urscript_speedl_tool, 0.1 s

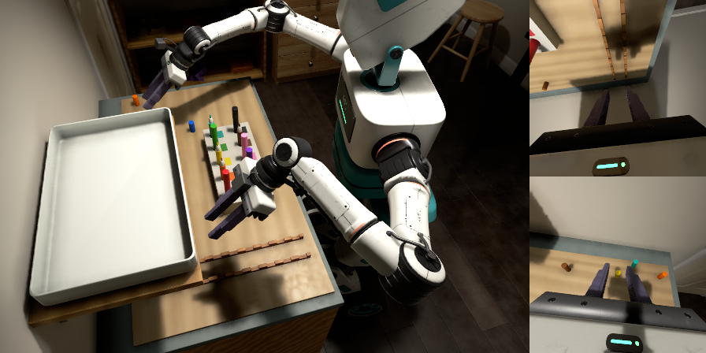R -369 771 947, -68 71 -19, -26 0 96, 39. L -113 727 458, -66 73 -18, 26 0 -97, 39. Base. Camera 929, 0 77 64, 100 0 0

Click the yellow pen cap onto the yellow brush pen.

speedl(in_tool([-0.112, 0.025, 0.158, 0.02, 0.21, 0.03]), a=5) # right
rq_move(177) # right
speedl(in_tool([0.000, 0.000, 0.000, 0.00, 0.00, 0.00]), a=5) # left
rq_move(177) # left
set_base([0.000, 0.000, 0.00])
